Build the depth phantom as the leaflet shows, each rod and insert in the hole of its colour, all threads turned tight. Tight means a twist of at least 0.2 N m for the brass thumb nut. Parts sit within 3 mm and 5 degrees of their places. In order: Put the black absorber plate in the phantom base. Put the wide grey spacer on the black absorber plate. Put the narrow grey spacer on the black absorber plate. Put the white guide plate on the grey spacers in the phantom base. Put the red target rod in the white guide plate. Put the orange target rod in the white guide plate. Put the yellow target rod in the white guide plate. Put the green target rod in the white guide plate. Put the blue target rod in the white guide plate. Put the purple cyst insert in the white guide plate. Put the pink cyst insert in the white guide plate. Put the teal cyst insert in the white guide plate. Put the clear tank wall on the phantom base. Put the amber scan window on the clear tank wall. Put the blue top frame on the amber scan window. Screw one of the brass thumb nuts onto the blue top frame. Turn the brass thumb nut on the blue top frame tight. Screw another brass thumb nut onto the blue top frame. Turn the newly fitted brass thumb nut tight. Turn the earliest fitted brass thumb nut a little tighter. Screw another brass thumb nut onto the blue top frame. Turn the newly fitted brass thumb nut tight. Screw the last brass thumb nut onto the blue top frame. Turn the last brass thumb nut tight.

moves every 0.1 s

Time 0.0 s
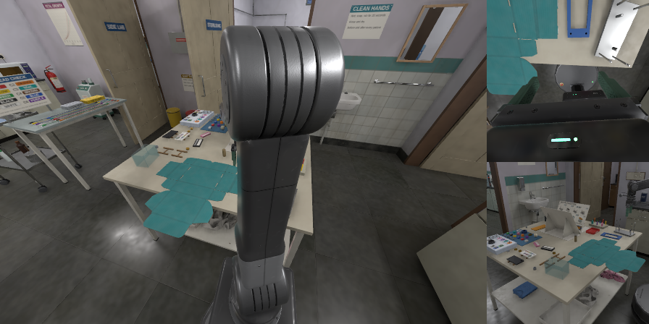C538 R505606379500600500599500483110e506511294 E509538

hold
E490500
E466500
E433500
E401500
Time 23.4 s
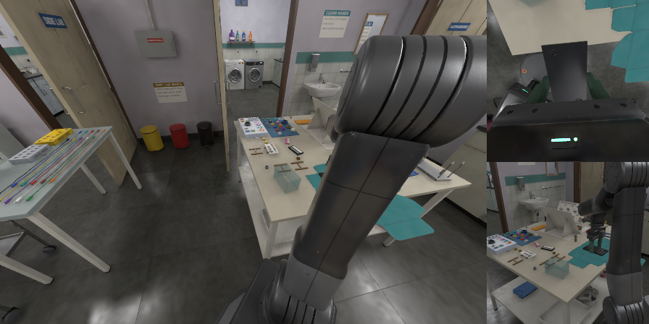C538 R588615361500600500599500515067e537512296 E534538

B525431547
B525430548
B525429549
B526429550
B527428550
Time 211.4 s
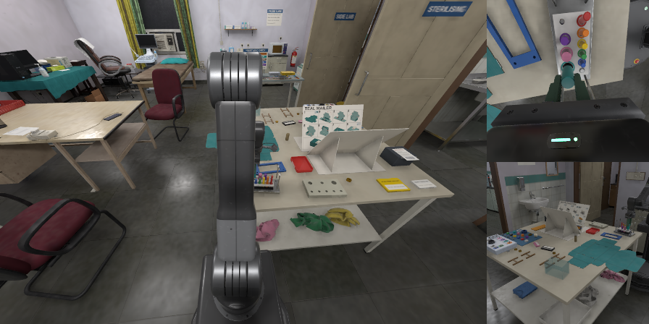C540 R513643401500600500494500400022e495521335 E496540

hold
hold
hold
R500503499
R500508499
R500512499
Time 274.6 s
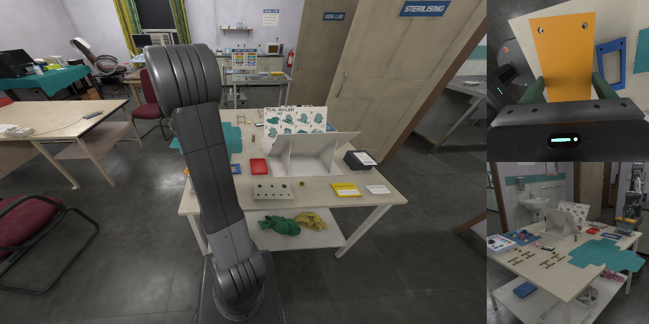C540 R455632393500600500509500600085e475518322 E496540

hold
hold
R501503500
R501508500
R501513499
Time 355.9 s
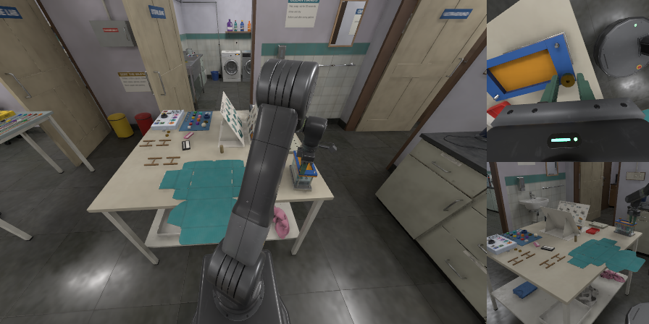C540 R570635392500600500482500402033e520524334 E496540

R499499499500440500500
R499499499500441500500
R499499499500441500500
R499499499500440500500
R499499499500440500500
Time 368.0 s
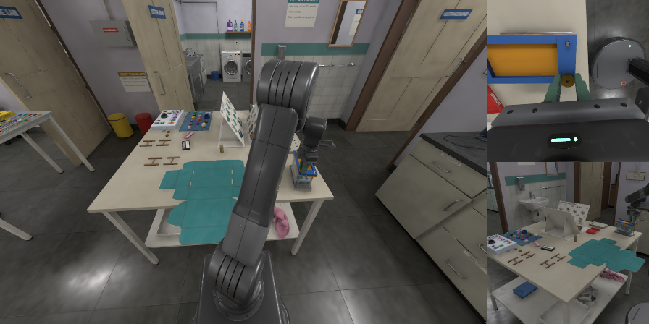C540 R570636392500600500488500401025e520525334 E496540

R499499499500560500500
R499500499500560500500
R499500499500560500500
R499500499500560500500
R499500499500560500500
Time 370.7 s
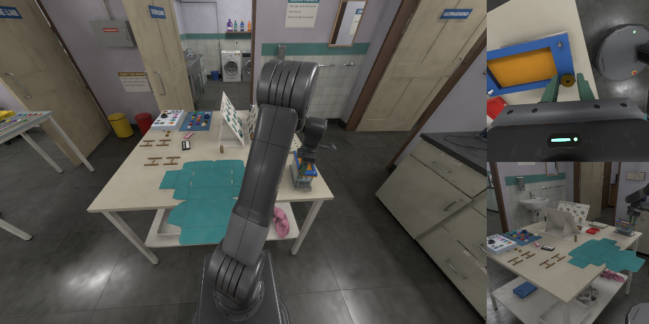C540 R570636392500600500491500400033e520525334 E496540

R499499499500440500500
R499499499500440500500
R499499499500440500500
R499499499500440500500
R499499499501440500500
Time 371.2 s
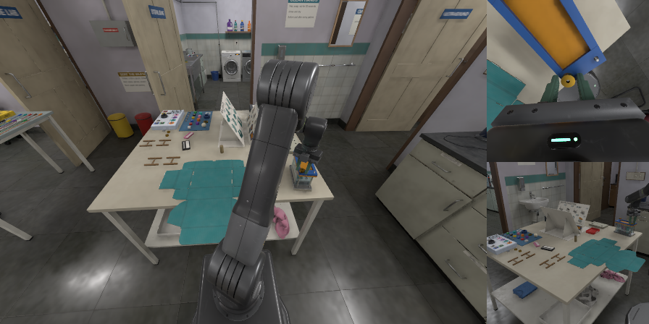C540 R570636392499600500585500448033e520525334 E496540

R499499499501440500500
R500499499500440499500
R499499499500440499500
R499499499500440500500
R499499499500441500500
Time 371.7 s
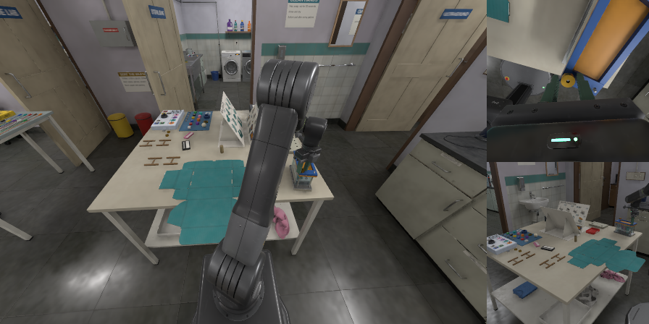C540 R570636392500600500590500543033e520525334 E496540

R499500499500441500500
R499500499500440500500
R499499499500440500500
R499499499501440500500
R499499499501440500500
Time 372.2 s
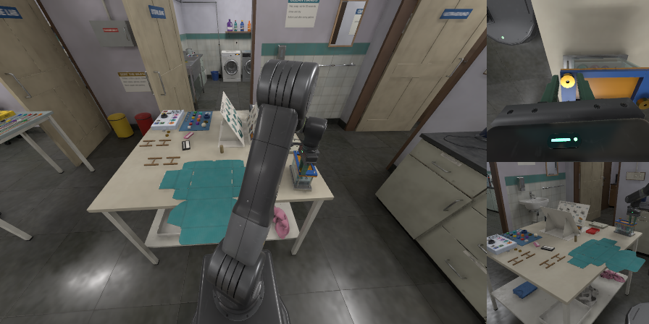C540 R570636392499600500491500600033e520525334 E496540

R500499499500440500500
R499499499500444499500
R499499499501465500500
R499499499500487500500
R500499499500498500500
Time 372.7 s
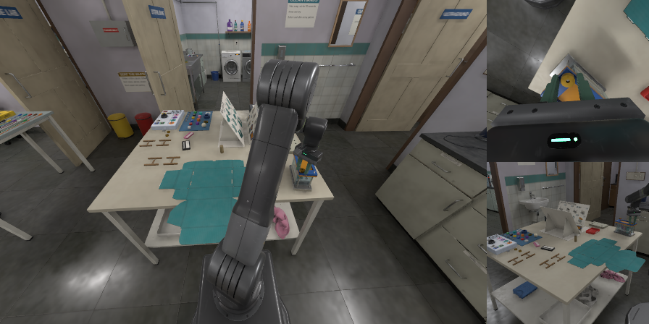C540 R570636392500600500432500574033e520525334 E496540

hold
R499499499500500500467
hold
R499499499
hold
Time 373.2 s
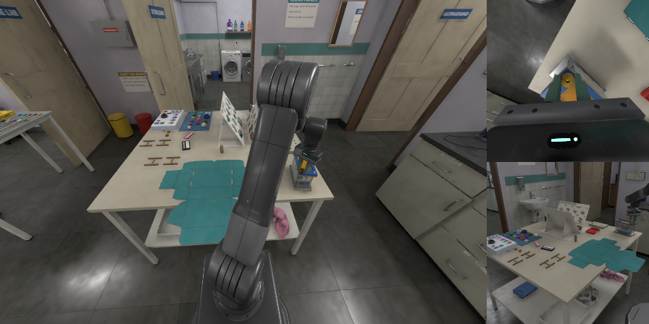C540 R570636392500600499432500574024e521525334 E496540

hold
hold
R499499499501505500500
R499499499501525500500
R499498499500547500500
R499498499500557500500
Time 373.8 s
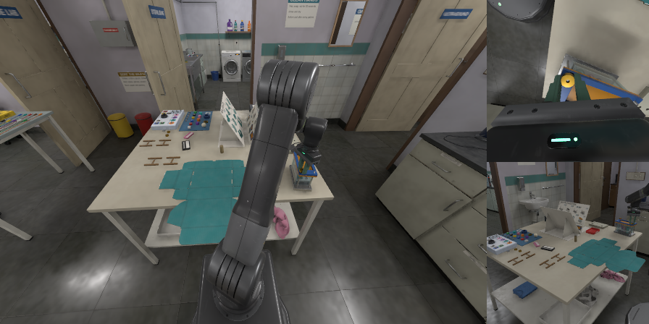C540 R570636392500600500473500596023e520525334 E496540

R499498499500559500500
R499498499500560500500
R499498499500560500500
R499498499500560500500
R499498499500560500500
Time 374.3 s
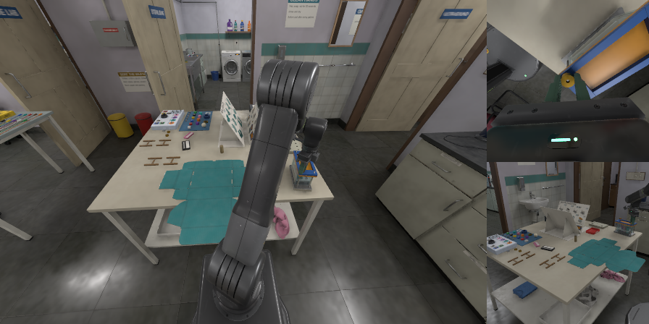C540 R570636392500600500574500568023e520525334 E496540

R499498499500560500500
R499498499500560500500
R499498499500560500500
R499498499500560500500
R499498499500560500500
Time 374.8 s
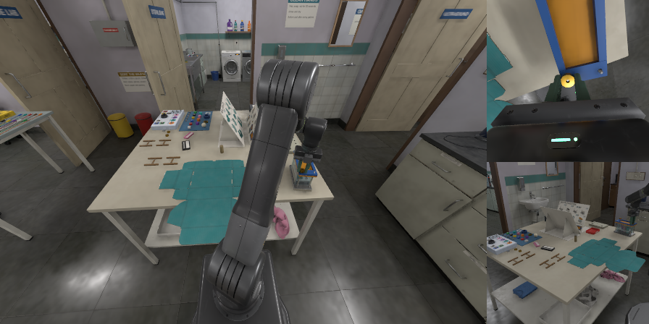C540 R570636392500600500593500464023e520525334 E496540

R499498499500560500500
R499498499500560500500
R499498499500560500500
R499498499500560500500
R499498499500560500500
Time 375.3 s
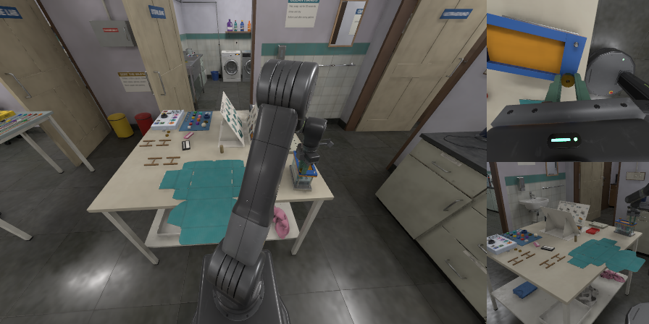C540 R570636392500600500510500400023e520525334 E496540

R499498499500560500500
R499498499500560500500
R499498499500560500500
R499498499500560500500
R499498499500560500500
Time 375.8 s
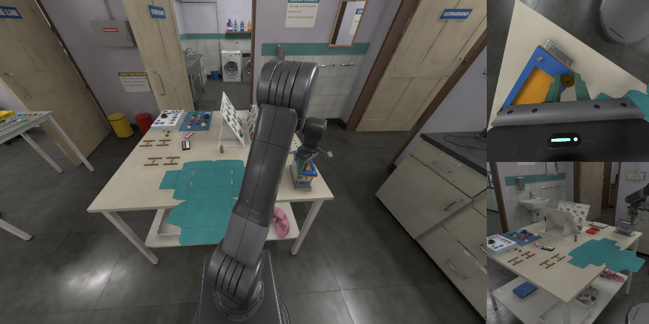C540 R570636392500600500422500438023e520525334 E496540

R499498499500559500500
R499498498500559500500
R499498498500556500500
R499498498500536500500
hold
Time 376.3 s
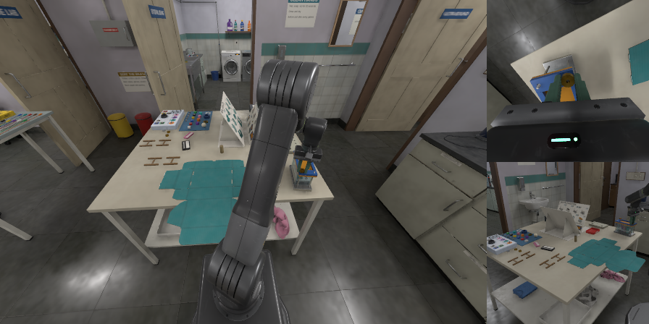C540 R570636392500600500404500530023e520525334 E496540

R499498499500502500500
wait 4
R499498498
hold
R499497498
hold
hold
R499497498500500500510
hold
hold
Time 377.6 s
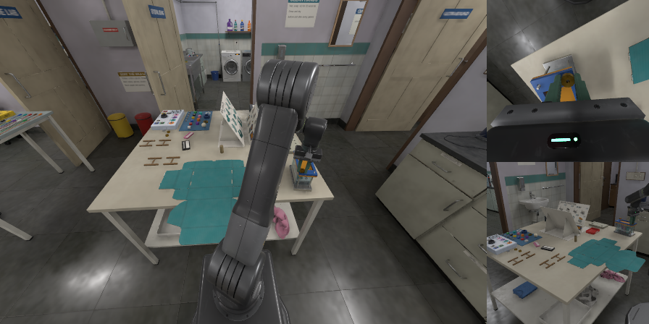C540 R570636392500600500405500530023e520525334 E496540

hold
hold
hold
R499500500500487500500
R499500499500464500500
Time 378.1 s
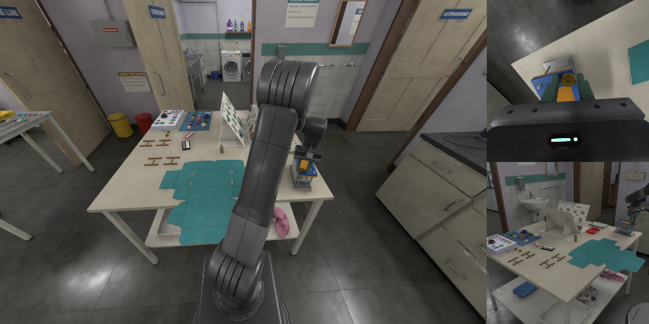C540 R570636392500600500403500523033e520525334 E496540

R499500499501447500500
R499499499501442500500
R499499499500441500500
R499499499500441500500
R499499499500441500500
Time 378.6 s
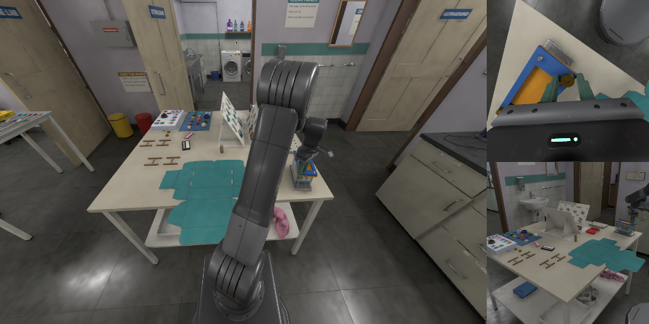C540 R570636392500600500430500428033e520525334 E496540

R499499499500441500500
R499499499500441500500
R499499499500441500500
R499499499501441500500
R499499499501441500500
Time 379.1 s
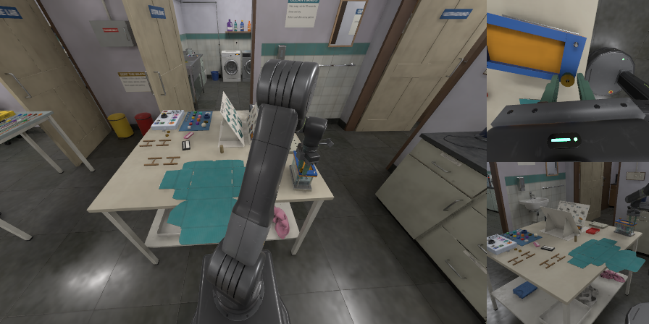C540 R570636392499600500532500405033e520525334 E496540

R500499499500442499500
R500499499500442499500
R499499499500441500500
R499499499500441500500
R499499499500441500500
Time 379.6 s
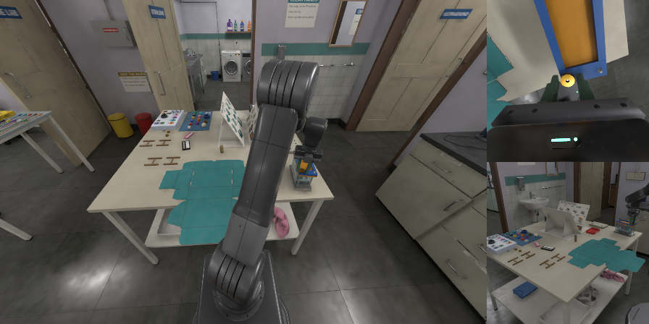C540 R570636392500600500599500484033e520524334 E496540

R499499499500441500500
R499499499500454499500
R499499499500477499500
hold
hold
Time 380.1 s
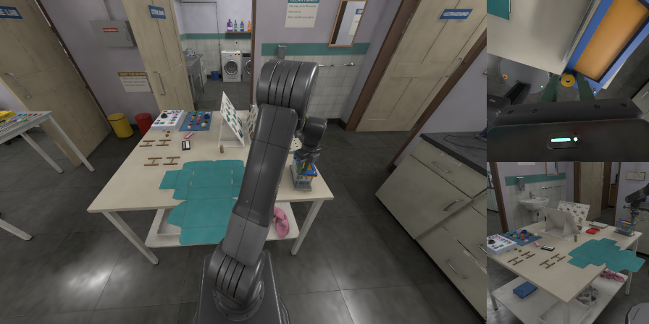C540 R570636392500600500589500546033e520524334 E496540

hold
hold
R499500499
hold
R499500499
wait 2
R499499499500500500467
hold
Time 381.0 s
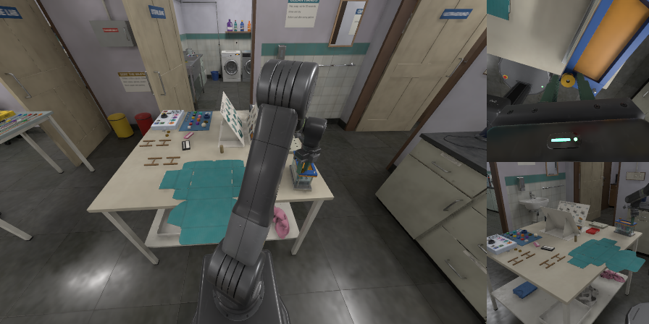C540 R570636392500600500589500546033e520525334 E496540

hold
hold
hold
hold
R499499499500513500500
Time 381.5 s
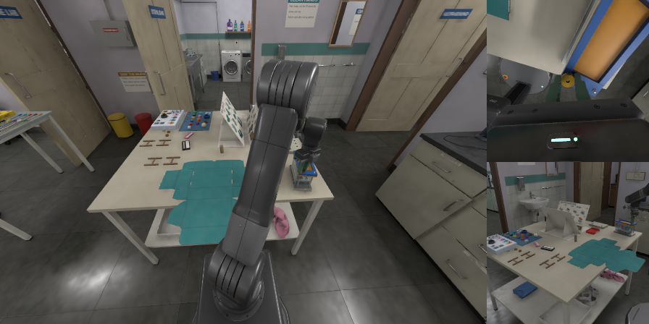C540 R570636392500600500590500544023e520525334 E496540

R499500499501536500500
R499500499501553500500
R499500499500558500500
R499500499500559500500
R499500499500559500500
